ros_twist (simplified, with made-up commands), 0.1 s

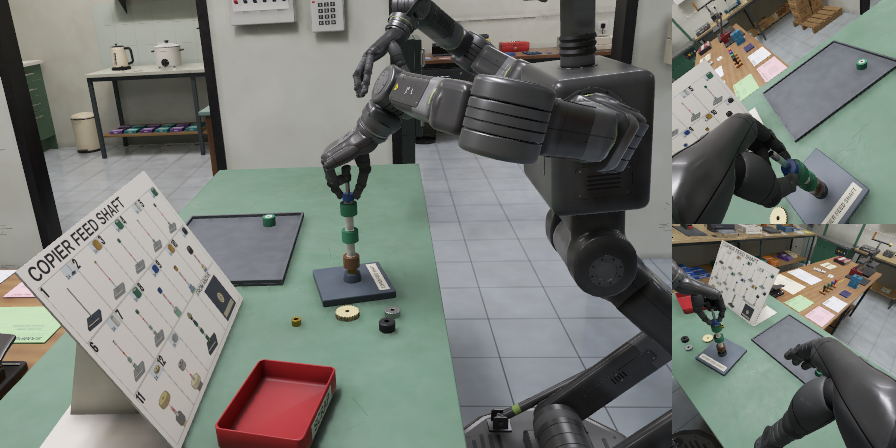R 375 -193 338, -16 39 -91, 92 39 0, 96, tips 15 -12 123, 21 106 124, 4 106 125, -13 107 122, -28 104 102. L 451 131 196, -2 -17 -98, -99 13 0, 6, tips 15 -32 124, 16 -62 125, 7 -44 65, -10 -41 57, -21 -40 52. Base. Camera 364 1199 540, 10 -93 -35, -99 -8 -6

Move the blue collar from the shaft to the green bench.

right_twist: {linear: {x: 0.000, y: 0.000, z: 0.000}, angular: {x: 0.00, y: 0.00, z: 0.00}}
right_gripper: {position: 0.096}
right_thumb: {thumb_x: 0.000, thumb_y: 0.000, thumb_z: 0.000}
right_index: {index_x: 0.000, index_y: 0.000, index_z: 0.000}
right_middle: {middle_x: 0.000, middle_y: 0.000, middle_z: 0.000}
right_ring: {ring_x: 0.000, ring_y: 0.000, ring_z: 0.000}
right_little: {little_x: 0.000, little_y: 0.000, little_z: 0.000}
left_twist: {linear: {x: -0.001, y: 0.003, z: 0.170}, angular: {x: 0.00, y: 0.00, z: 0.00}}
left_gripper: {position: 0.000}
left_thumb: {thumb_x: 0.000, thumb_y: 0.000, thumb_z: 0.000}
left_index: {index_x: 0.000, index_y: 0.000, index_z: 0.000}
left_middle: {middle_x: 0.000, middle_y: -0.010, middle_z: -0.007}
left_ring: {ring_x: -0.009, ring_y: -0.008, ring_z: -0.007}
left_little: {little_x: 0.000, little_y: 0.000, little_z: 0.000}
cmd_vel: {linear: {x: 0.000, y: 0.000}, angular: {z: 0.00}}
